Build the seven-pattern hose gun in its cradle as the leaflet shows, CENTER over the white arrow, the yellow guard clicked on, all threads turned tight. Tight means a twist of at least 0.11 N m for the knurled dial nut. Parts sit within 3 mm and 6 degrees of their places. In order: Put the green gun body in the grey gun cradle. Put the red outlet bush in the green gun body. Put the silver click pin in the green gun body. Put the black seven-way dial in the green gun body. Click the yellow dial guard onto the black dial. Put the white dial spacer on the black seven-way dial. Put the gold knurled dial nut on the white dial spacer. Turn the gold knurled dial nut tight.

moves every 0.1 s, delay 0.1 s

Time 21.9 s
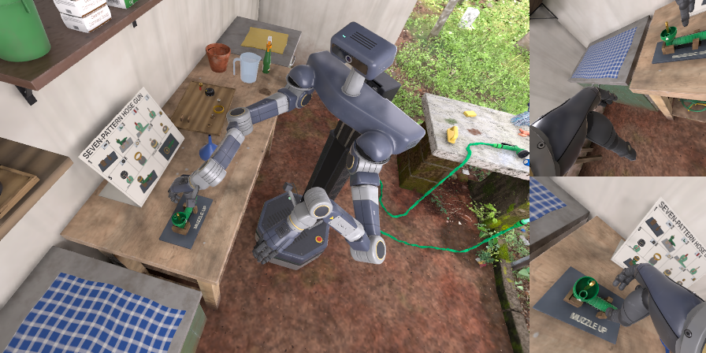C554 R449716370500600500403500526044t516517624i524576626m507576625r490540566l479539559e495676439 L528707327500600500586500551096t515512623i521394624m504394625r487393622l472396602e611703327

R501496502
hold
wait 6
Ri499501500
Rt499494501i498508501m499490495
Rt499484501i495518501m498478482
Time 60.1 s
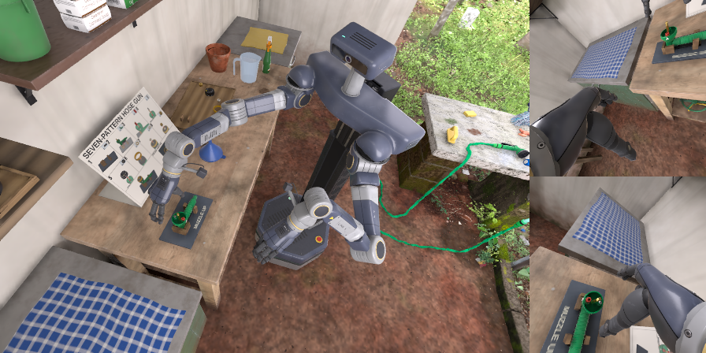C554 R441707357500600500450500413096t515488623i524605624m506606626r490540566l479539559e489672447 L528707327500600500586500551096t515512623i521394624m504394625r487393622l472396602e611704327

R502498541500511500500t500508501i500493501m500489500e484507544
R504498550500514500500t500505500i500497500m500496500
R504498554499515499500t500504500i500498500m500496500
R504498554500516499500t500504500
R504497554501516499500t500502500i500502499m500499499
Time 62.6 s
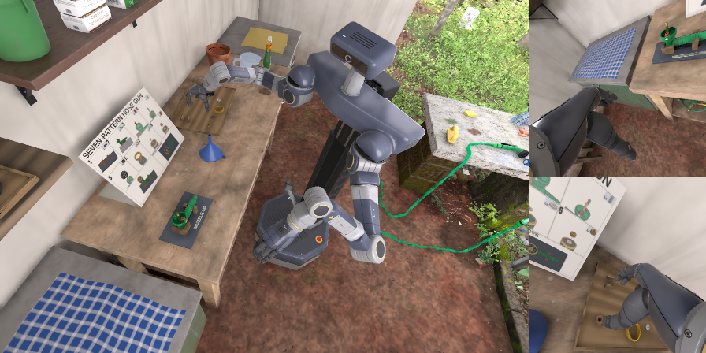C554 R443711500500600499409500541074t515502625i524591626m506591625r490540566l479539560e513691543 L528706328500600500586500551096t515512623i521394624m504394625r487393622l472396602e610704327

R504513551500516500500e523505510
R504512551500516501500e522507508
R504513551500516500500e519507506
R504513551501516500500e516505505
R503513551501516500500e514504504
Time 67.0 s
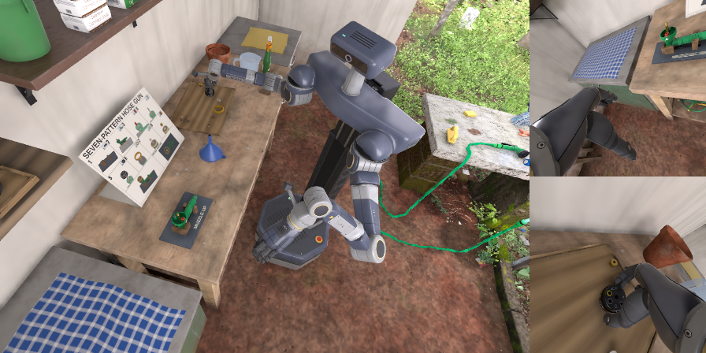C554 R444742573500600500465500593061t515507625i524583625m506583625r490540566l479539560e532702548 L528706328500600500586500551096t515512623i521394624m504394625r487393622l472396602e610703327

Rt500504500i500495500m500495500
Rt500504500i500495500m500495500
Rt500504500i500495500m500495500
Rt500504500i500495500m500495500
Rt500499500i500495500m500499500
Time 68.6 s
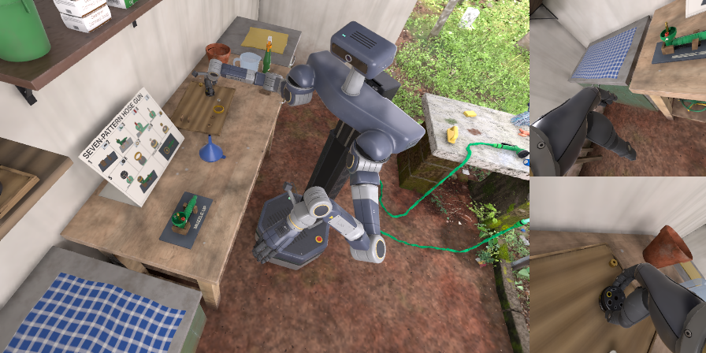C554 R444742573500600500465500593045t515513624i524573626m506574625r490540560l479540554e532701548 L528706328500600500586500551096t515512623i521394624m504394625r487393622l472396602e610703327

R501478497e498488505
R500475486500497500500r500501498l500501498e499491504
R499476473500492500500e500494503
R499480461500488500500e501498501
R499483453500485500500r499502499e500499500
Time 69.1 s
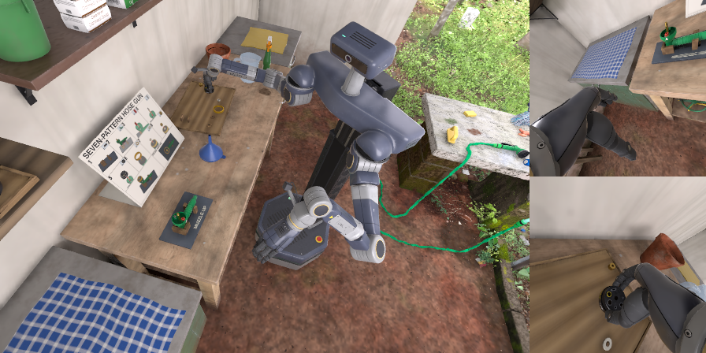C554 R444732567500600500459500591045t515513624i524573626m506574625r490541556l478541551e532698550 L528706328500600500586500551096t515512623i521394624m504394625r487393622l472396602e610704327

R499485450500484500500e497499499
R498484450500485500500e493498499
R498484449499485500500e489497498
R498485449499484500500e487496497
R498485449500484500500e485495496
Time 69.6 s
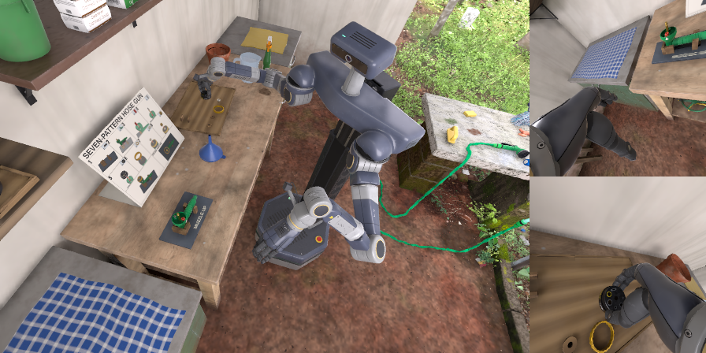C554 R443723540499600500435499576045t515513624i524573626m506574625r490543556l478542551e530697550 L528707328500600500586500551096t515512623i521394624m504394625r487393622l472396602e610704327

R498485449500484500500e482494495
R498484449499485499500e478492494
R498484450499485499500e477492493
R498485450500484500500e476492491
R498485450500484500500e475492489
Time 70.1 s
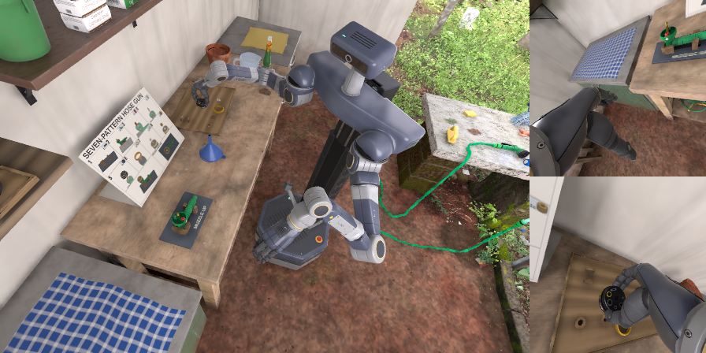C554 R443714509500600500414500550045t515513624i524573626m506574625r490543556l478542551e517692545 L528707328500600500586500551096t515512623i521394624m504394625r487393622l472396602e610704327

R499484450499485500500e473490486
R499484449499485500500e473489485
R498486449500484500500e472490482
R498487449500484500500t502516498e473489481
R498490449499485500500
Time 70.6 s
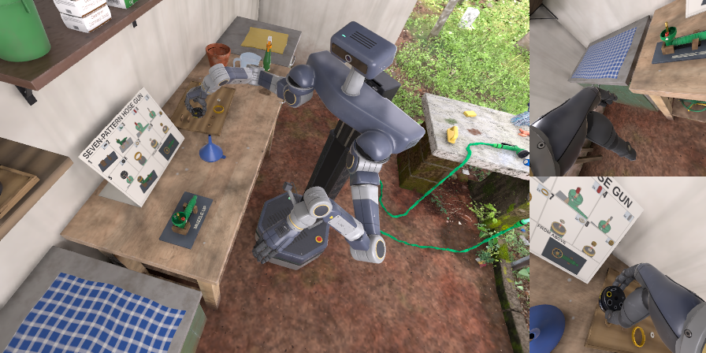C554 R442706480500600501402500522045t515513624i524573626m506574625r490543556l478542551e502686536 L528707328500600500586500551096t515512623i521394624m504394625r487393622l472396602e610704327

R498493449499485500500
R498497449500484500500
R498498448500484501500e478495473
R498499448499485501500e480493473
R498500448499485500500
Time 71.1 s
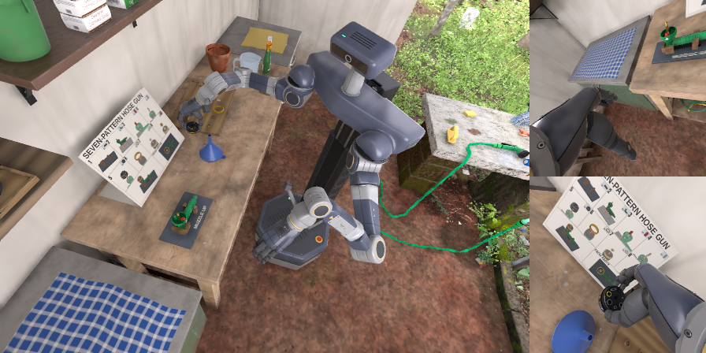C554 R442704454500600501400500495045t516513624i524573626m506573625r490543556l478542551e492684524 L528707328500600500586500551096t515512623i521394624m504394625r487393622l472396602e610704327

R498501448500484500500
R498501448500484501500
R499500448499485501500e486495466
R499500448499485500500e488495466
R498500448499485500500e489495462
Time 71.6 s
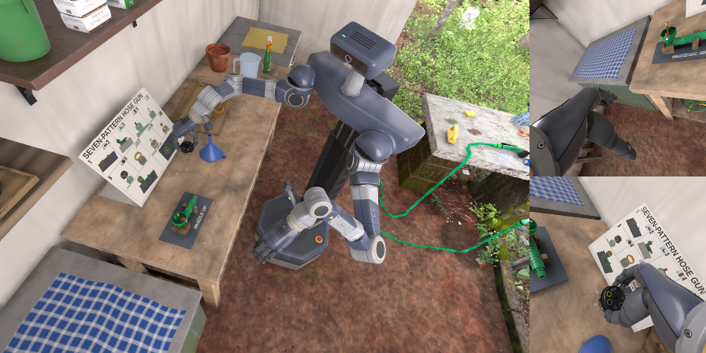C554 R441705424500600501406500466045t516513624i524573626m506573625r490543556l478542551e483681505 L528707328500600500586500551096t515512623i521394624m504394625r487393622l472396602e611703327

R498500448499485501500e491495461
R498500449500484501500e494495462
R498501449500484501500e496495459
R498501449499485500500e499496459
R497500449499485500500e502496456
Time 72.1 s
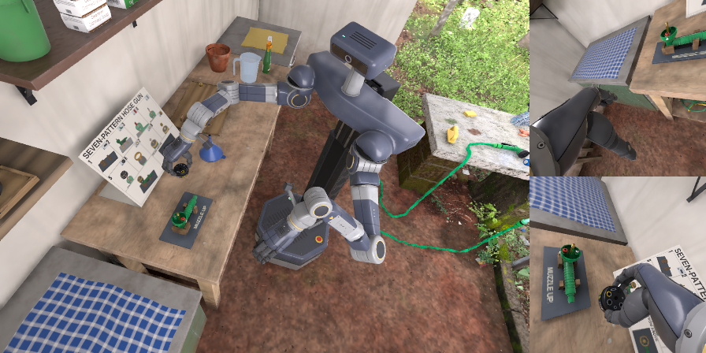C554 R441705395500600501421501439045t516513624i524573626m506573625r490543556l478542551e480678484 L528707328500600500586500551096t515512623i521394624m504394625r487393622l472396602e611703327

R497500448499484501500e505494453
R498500449499485501500e509493451
R498500452499486500500e513490448
R498500457499487500500
R498500470499490501500
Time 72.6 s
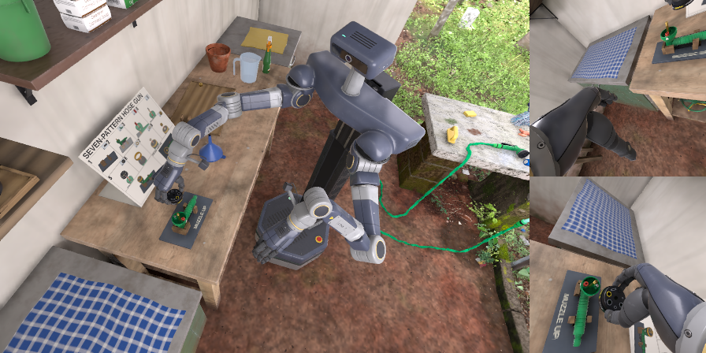C554 R440706363501600501443501418045t516513624i524573626m506573625r490543556l478542551e487672451 L528707328500600500586500551096t515512623i521394624m504394625r487393622l472396602e611704327

R499500483499494501500
R500500494
hold
R500499503
hold
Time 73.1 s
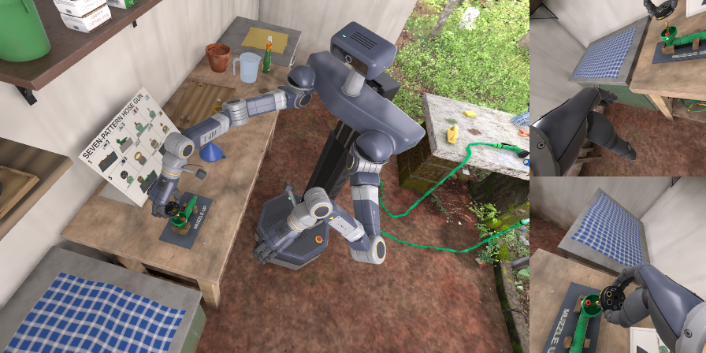C554 R440706355500600500450500413045t516513624i524573626m506573625r490543556l478542551e490670445 L528707327500600500586500551096t515512623i521394624m504394625r487393622l472396602e611703327

hold
hold
hold
Rt500516498i499492498
hold
R502499502500499500500
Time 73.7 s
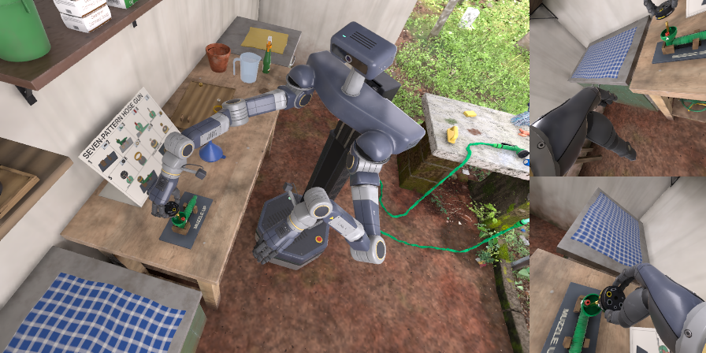C554 R440706356500600500450500413045t516513624i524573625m506573625r490543556l478542551e490670445 L528707327500600500586500551096t515512623i521394624m504394625r487393622l472396602e611703327

R506503501500494500500
R511509501500488500500
R512511501500486500500
R511510501500487500500
R507508501500492500500
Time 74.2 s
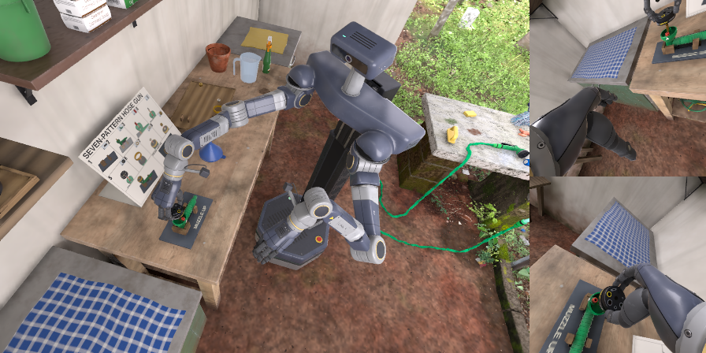C554 R444710355500600500466500406045t515513624i524573625m506573625r490543556l478542551e490673446 L528707327500600500586500551096t515512623i521394624m504394625r487393622l472396602e611704327

R503507502
R502504502
R501502502
R501502502
R501502502
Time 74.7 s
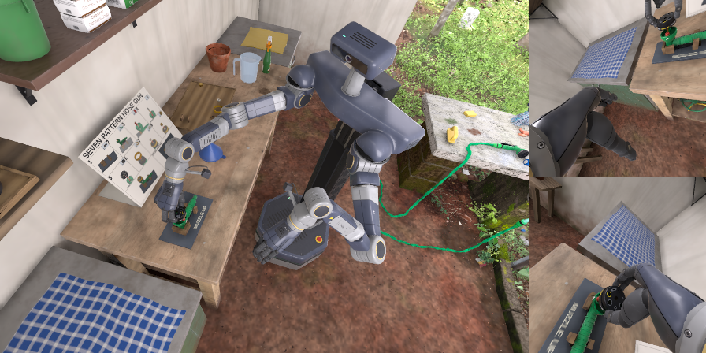C554 R445713355500600500470500405045t515513624i524573625m506573625r490543556l478542551e490675447 L528707327500600500586500551096t515512623i521394624m504394625r487393622l472396602e611703327

R501501502
hold
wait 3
R501499503
R501499504
hold
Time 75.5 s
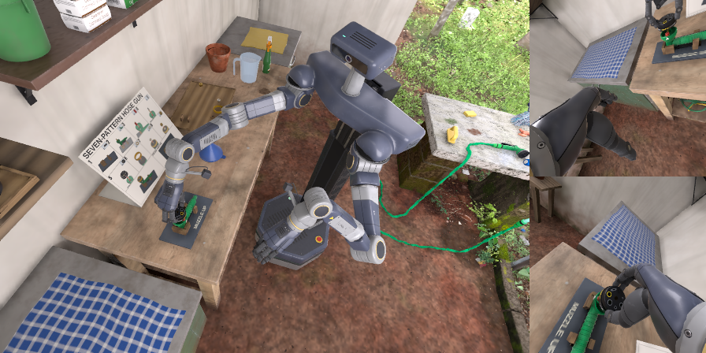C554 R445714355500600500470500405045t515513624i524573625m506573625r490543556l478542551e490676447 L528707327500600500586500551096t515512623i521394624m504394625r487393622l472396602e611703327

hold
R501505502
R501511502
R501511502
R501510503
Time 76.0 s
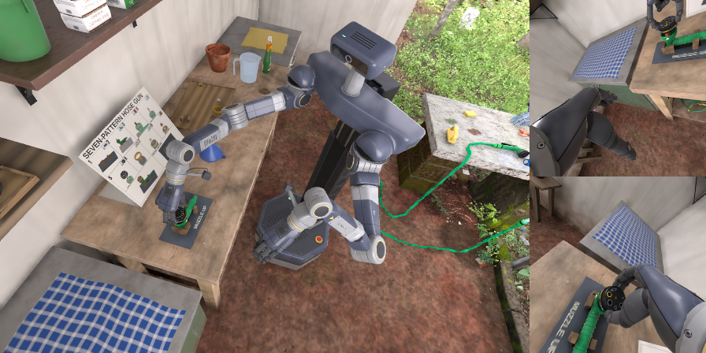C554 R445717356500600500470500405045t515513624i524573625m506573625r490543556l478542551e490678447 L528707328500600500586500551096t515512623i521394624m504394625r487393622l472396602e611703327

R501509502
R501505502
R501501502
hold
hold
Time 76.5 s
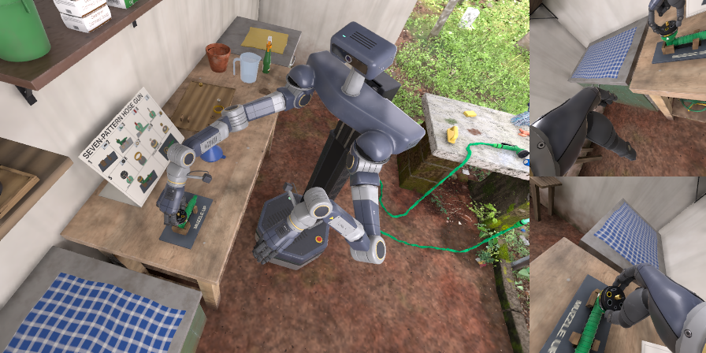C554 R445720356500600500470500405045t515513624i524573625m506573625r490543556l478542551e490680448 L528707327500600500586500551096t515512623i521394624m504394625r487393622l472396602e611703327

hold
Rt501508499i500496499m500496499
Rt500501500i500500501m500500501
Rt500499500i500501500m500502500
Rt500497500i500502500m500503500
R501500502t500496500i500504500m500504500
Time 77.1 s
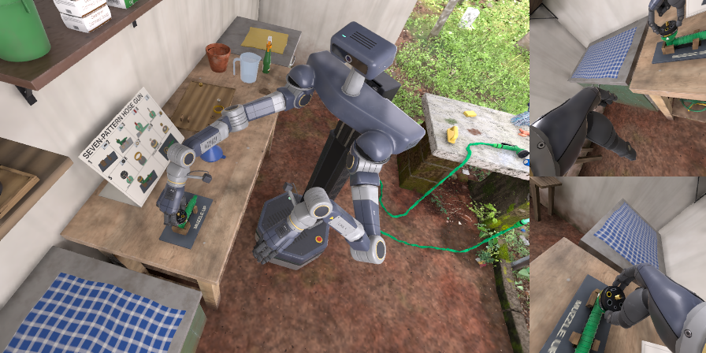C554 R445720356500600500470500405048t515511624i524575626m506575626r490543556l478542551e490680448 L528707327500600500586500551096t515512623i521394624m504394625r487393622l472396602e611703327

Rt500493500i500510500m500510500r500499502l500499501
Rt500494500i500512500m500511500r501496503l501497503
Rt500497500r500499505l501498505
Rr500499504
Rr500501505l500500502
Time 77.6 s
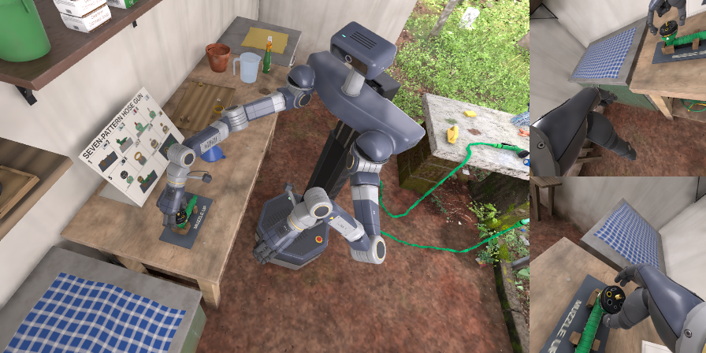C554 R445721356500600500470500405068t515505624i524587626m506587626r490541560l479539555e490680448 L528707327500600500586500551096t515512623i521394624m504394625r487393622l472396602e611703327

R501495502l500500503
R501488502t500501500r500500502
R501480502r500500502
R501473502l501500502
R501473502r500499502
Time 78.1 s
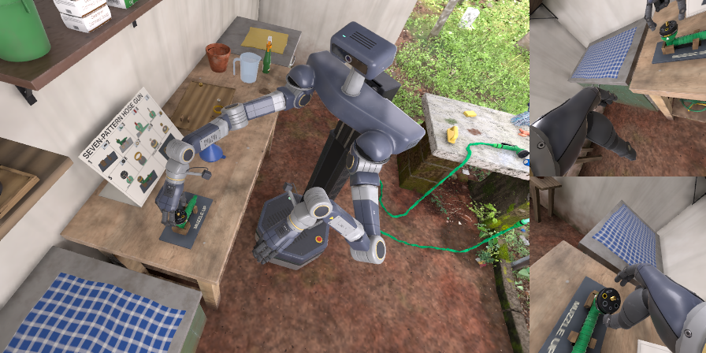C554 R445714356500600500470500405067t515505624i524588626m506588626r490541565l478539558e490678448 L528707327500600500586500551096t515512623i521394624m504394625r487393622l472396602e611703327

R502480502l500500501e500485497
R502489501
R500495502
hold
hold
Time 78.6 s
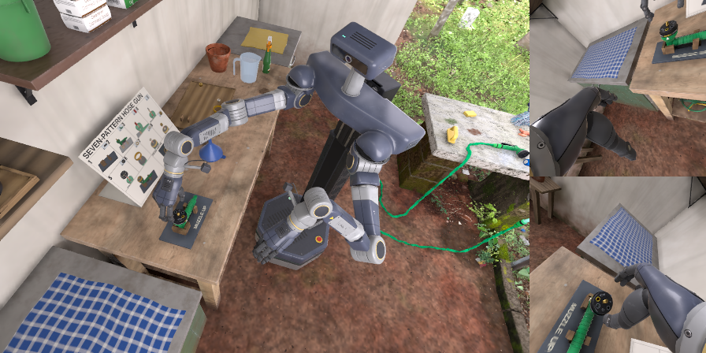C554 R445707356500600500470500405067t515505624i524588626m506588626r490540566l478539560e490672447 L528707327500600500586500551096t515512623i521394624m504394625r487393622l472396602e611704327

hold
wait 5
R503499514500499500500t500496500i500504500m500505500
R505498528500498500500
R505498542499497500500
R506498552499496500500
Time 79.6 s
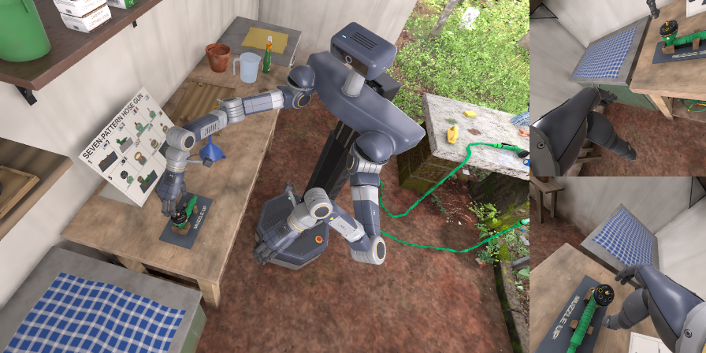C554 R446707363500600500472500404075t515502624i524591626m506592626r490540566l478539560e486675454 L528707327500600500586500551096t515512623i521394624m504394625r487393622l472396602e611704327

R507498556500496500500
R508497556501496499500e496513550
R508497555501496499500e499510547
R508498555500496499500e503512545
R508498556500496499500
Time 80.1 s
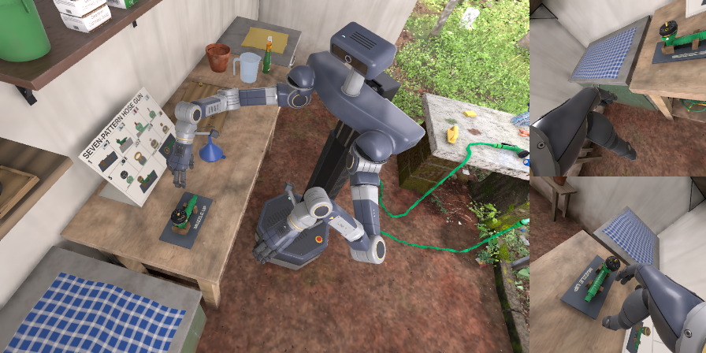C554 R449706393499600500479500402075t515502624i524592626m506593626r490540566l478539560e481684482 L528707328500600500586500551096t515512623i521394624m504394625r487393622l472396602e611704327

R507497556501496499500
R507497556501495499500
R507498555500495500500e513509537
R507498555500496500500e515508536
R508498555501496499500e517507534
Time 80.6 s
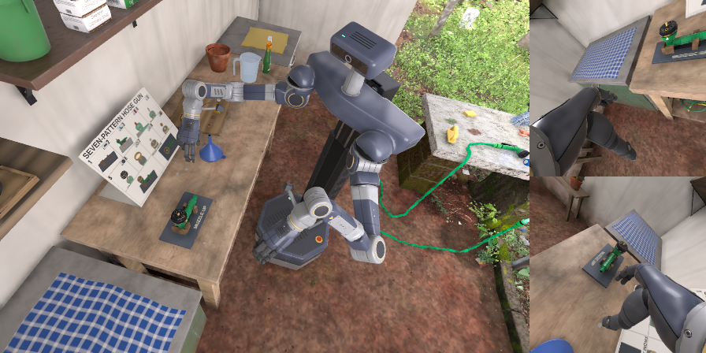C554 R451705424499600499487499401075t515502624i524592626m506593626r490540566l478539560e486691506 L528707328500600500586500551096t515512623i521394624m504394625r487393622l472396602e611704327

R508498555501495499500
R507498555500495499500
R507499555500496499500
R508499556501496500500
R508499556501496500500e521502525
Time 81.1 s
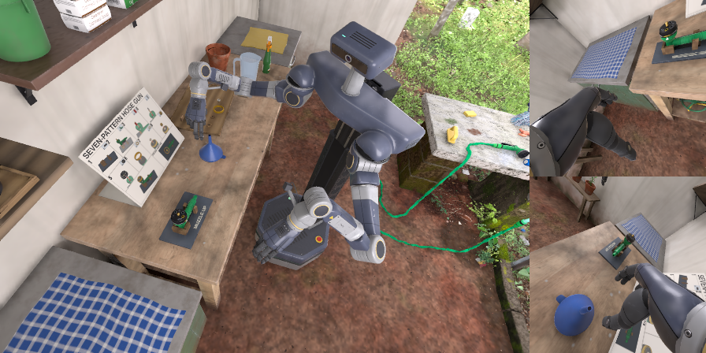C554 R454704454500600500494500400075t515502624i524592626m506593626r490540566l478539560e496696523 L528707328500600500586500551096t515512623i521394624m504394625r487393622l472396602e611704327

R507500555500496499500e521498524
R507502554500495499500e524491528
R508505553500495500500e526483531
R507510552501496500500e527484528
R507515550501496500500e525492520
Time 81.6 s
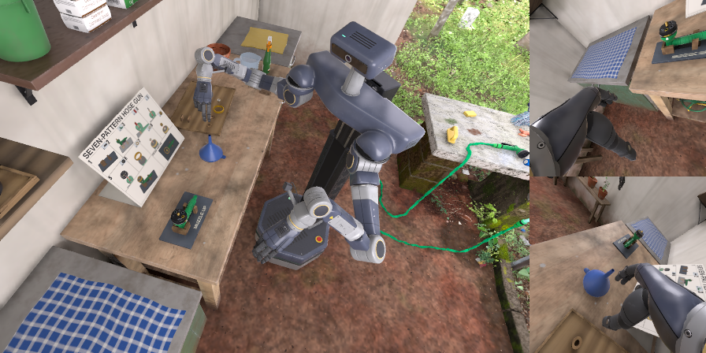C554 R456707487500600500504500400075t515502624i524592626m506593626r490540566l478539560e512692542 L528706328500600500586500551096t515512623i521394624m504394625r487393622l472396602e610704327

R507520549500496500500e522500513
R507523548500496500500e519505509
R507525547501496500500e516506506
R507525547501496500500e512505504
R507525548500496500500e510502504
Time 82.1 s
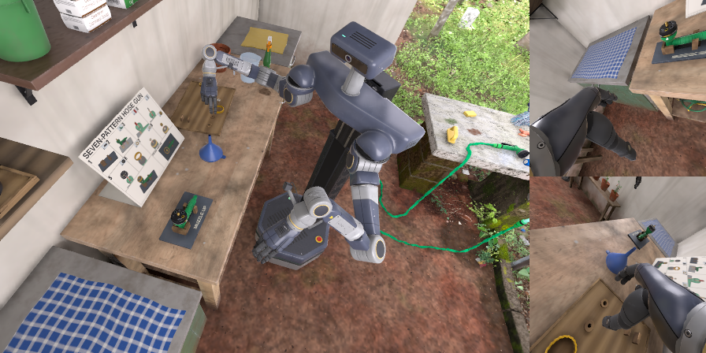C554 R459720514499600500511500401075t515502624i524592626m506593626r490540566l478539560e523694548 L528706328500600500586500551096t515512623i521394624m504394625r487393622l472396602e610703327

R507525548500496500500e507499504
R507524546501496500500e504497503
R506524542501496500500
R505522528
R503518512501499500500
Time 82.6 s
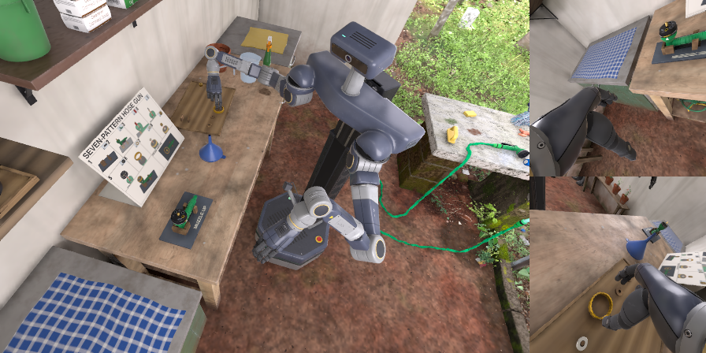C554 R461732537500600499518499402075t515502624i524592626m506593626r490540566l478539560e525694549 L528706328500600500586500551096t515512623i521394624m504394625r487393622l472396602e610704327

R501510503
hold
hold
hold
hold
R501499499
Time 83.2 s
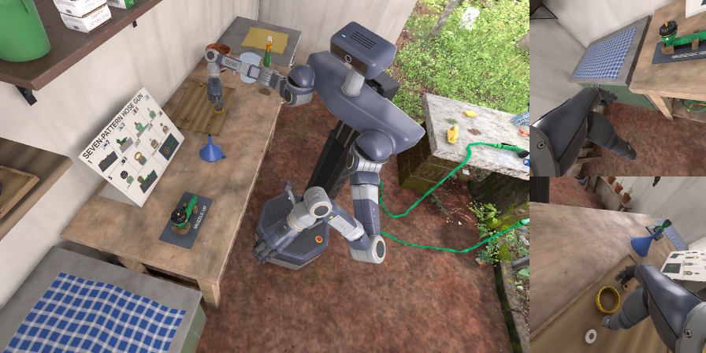C554 R461736538500600500518500402075t515502624i524592626m506593626r490540566l478539560e525695549 L528706328500600500586500551096t515512623i521394624m504394625r487393622l472396602e610704327

R501499497
hold
hold
hold
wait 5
R501507500
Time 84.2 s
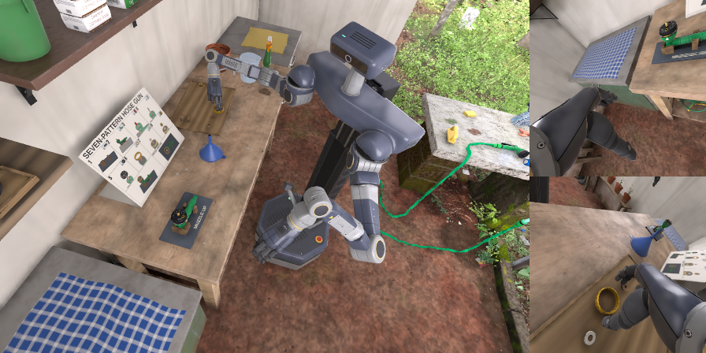C554 R461736538500600500518500402075t515502624i524592626m506593626r490540566l478539560e525695549 L528706328500600500586500551096t515512623i521394624m504394625r487393622l472396602e610704327

R501515500
R501517500
R501513499
R501507499
hold
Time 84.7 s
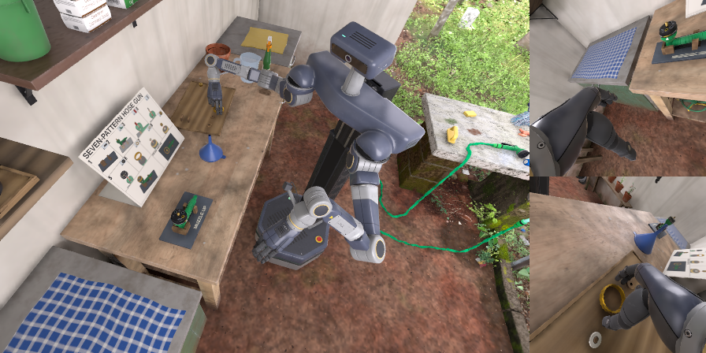C554 R461743538500600500518500402075t515502624i524592626m506593626r490540566l478539560e525698547 L528706328500600500586500551096t515512623i521394624m504394625r487393622l472396602e610704327

hold
Rt500504500i500497500m500496500
Rt500505500i500496500m500495500
Rt500505500i500496500m500495500
Rt500505500i500496500m500495500
Rt500505500i500496500m500495500
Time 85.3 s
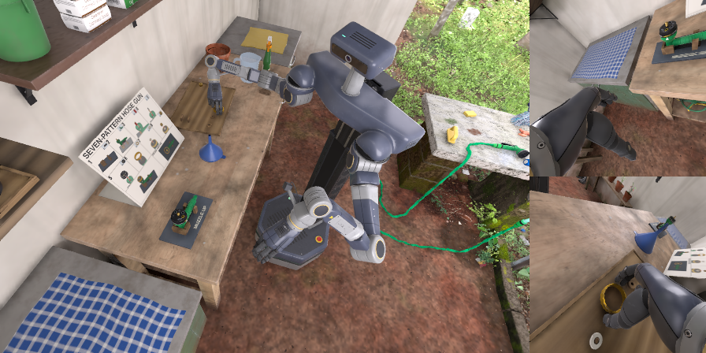C554 R461744538500600500518500402067t515506624i524588626m506588626r490540566l478539560e525698547 L528706328500600500586500551096t515512623i521394624m504394625r487393622l472396602e610704327

Rt500504500i500496500m500495500
Rt500504500i500495500m500495500
Rt500504500i500495500m500495500
Rt500499500i500495500m500495500
Rt500504500i499499500m500499500r500500499
